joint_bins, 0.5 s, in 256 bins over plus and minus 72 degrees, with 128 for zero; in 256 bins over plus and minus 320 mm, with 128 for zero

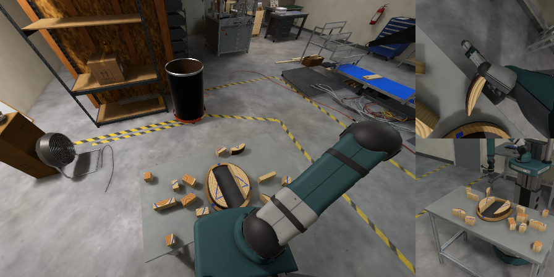R joints 63 47 135 -2 100, 233 -268 126, 57 19 -80, -76 -24 -60, 0, tips 111 58 54, 22 52 77, 5 52 79. Torso joints 847. Base. Camera 17 163 976, 65 -8 -76, -12 -99 0

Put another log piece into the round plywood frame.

122 129 130 125 128 0 129 127 128 128 128 128 128 128 128 128 128 128 128
